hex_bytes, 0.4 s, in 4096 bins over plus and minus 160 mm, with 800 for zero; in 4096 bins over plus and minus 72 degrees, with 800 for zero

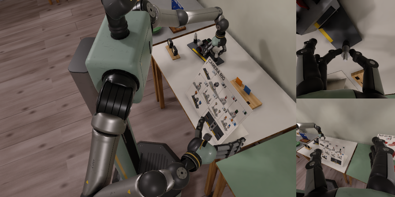R 160 772 427, 68 23 70, 72 0 -69, 126, tips 0 -75 145, 23 74 147, 0 74 147, -23 74 147. L 332 1209 1274, -4 100 1, 98 4 -20, 15, tips 0 18 144, 23 -78 145, 0 -15 145, -23 -80 145. Base. Camera 2082, -9 79 61, 99 11 0

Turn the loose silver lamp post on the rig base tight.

8008008008008008000008008008008008008008008008008008008008018037FC8057FD7C8FBD8008D28578008008008006EE88B800800800800800800
